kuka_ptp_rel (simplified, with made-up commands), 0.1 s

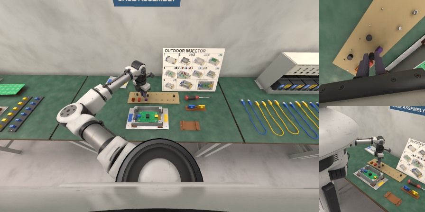R joints -63 83 91 101 -82 -90 1, 741 113 54, 1 0 -100, -62 -79 -1, 14. Torso joints 648. Base. Head 0 55. Camera 242 0 629, 57 0 -82, 0 -100 0

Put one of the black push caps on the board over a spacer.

PTP_REL {A1 -2.44, A2 0.14, A3 -0.41, A4 3.52, A5 -0.45, A6 -0.94, A7 -6.69}
GRIP(8.9)
